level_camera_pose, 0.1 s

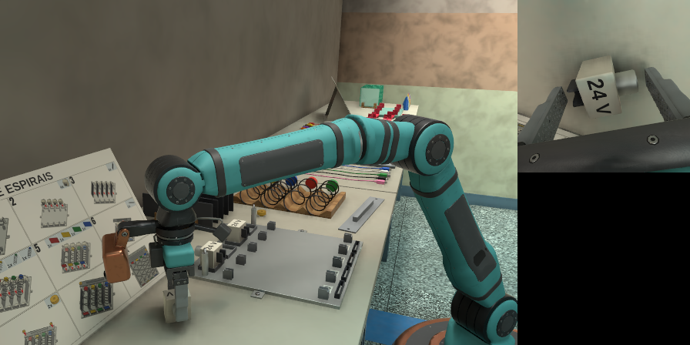R -139 459 748, 0 100 0, 32 0 -95, 86. Base. Camera 1348, 1 27 96, 100 -2 0
R465615437500600500532500405086 B500500500

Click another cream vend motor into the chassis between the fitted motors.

R465618437500600500532500405086
